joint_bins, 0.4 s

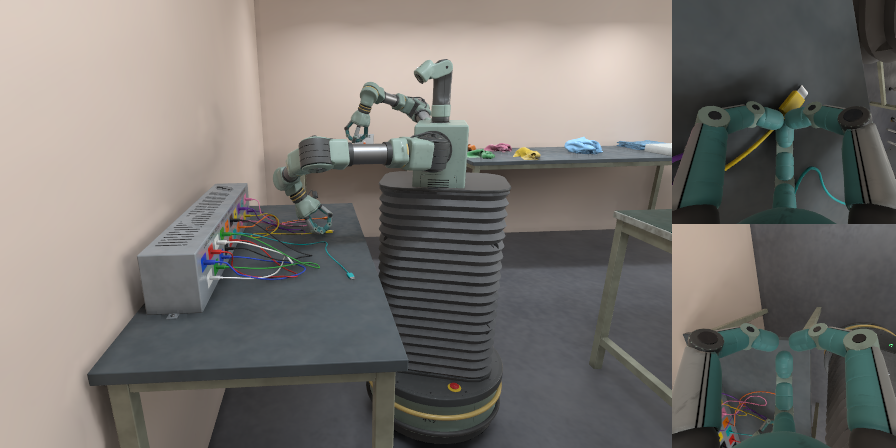R joints 143 72 -116 119 -124 116 24, 423 -412 267, 36 -13 -93, -87 31 -38, 13, tips 0 -14 132, 12 7 132, -13 8 133. L joints 96 35 -117 93 -81 91 -141, 409 162 9, -50 -20 -84, -78 -31 54, 0, tips 0 10 133, 8 -5 132, -5 -2 133. Torso joints 279. Base. Camera 11 1543 487, 24 -92 -30, -97 -24 -2

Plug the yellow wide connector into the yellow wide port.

128 128 128 128 128 128 128 23 128 128 128 128 128 128 128 128 128 136 130 130 131 130 135 128 0 128 125 126 126 129 127 130 129 126 128 128 128 128
